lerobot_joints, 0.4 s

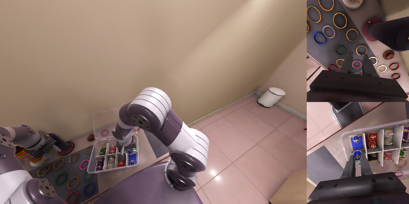R joints -37 6 31 116 -1 27 55, 297 -14 976, 0 -1 -100, 30 96 -1, 19. L joints 26 31 19 83 0 47 -161, 464 383 989, -1 0 -100, 71 -71 0, 30. Torso joints 738. Base. Camera 16 -35 1618, 64 -32 -70, -44 -90 0
{"right_j1.pos": -36.8, "right_j2.pos": 5.8, "right_j3.pos": 31.4, "right_j4.pos": 115.8, "right_j5.pos": -1.0, "right_j6.pos": 27.2, "right_j7.pos": 54.8, "right_grip.pos": 21, "left_j1.pos": 25.6, "left_j2.pos": 31.2, "left_j3.pos": 19.1, "left_j4.pos": 82.7, "left_j5.pos": 0.0, "left_j6.pos": 47.4, "left_j7.pos": -160.7, "left_grip.pos": 32, "t1.pos": 738.5, "forward.pos": 0.0, "left.pos": 0.0, "turn_left.pos": 0.0}

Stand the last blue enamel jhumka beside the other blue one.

{"right_j1.pos": -36.9, "right_j2.pos": 7.7, "right_j3.pos": 32.8, "right_j4.pos": 115.3, "right_j5.pos": -1.1, "right_j6.pos": 24.5, "right_j7.pos": 55.5, "right_grip.pos": 0, "left_j1.pos": 25.6, "left_j2.pos": 31.2, "left_j3.pos": 19.0, "left_j4.pos": 82.6, "left_j5.pos": 0.0, "left_j6.pos": 47.4, "left_j7.pos": -160.7, "left_grip.pos": 32, "t1.pos": 738.5, "forward.pos": 0.0, "left.pos": 0.0, "turn_left.pos": 0.0}
